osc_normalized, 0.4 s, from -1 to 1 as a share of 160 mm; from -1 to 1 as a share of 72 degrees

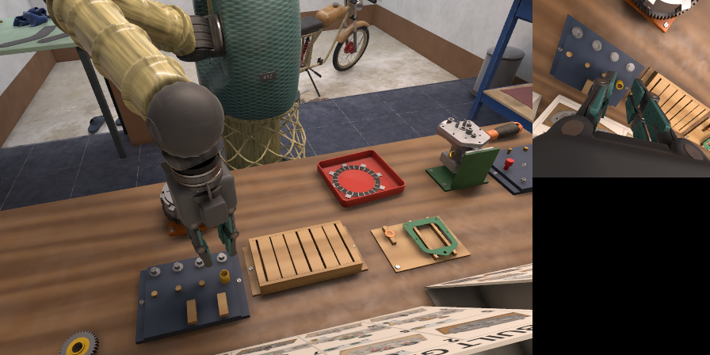R 910 -304 99, -1 0 -100, -20 98 1, 28. Base. Camera 1267 -307 529, -73 19 -65, 29 96 -4

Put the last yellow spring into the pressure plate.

[0.052, 0.005, -0.175, -0.002, 0.001, -0.004, 0.50, -0.001, 0.000, -0.001]
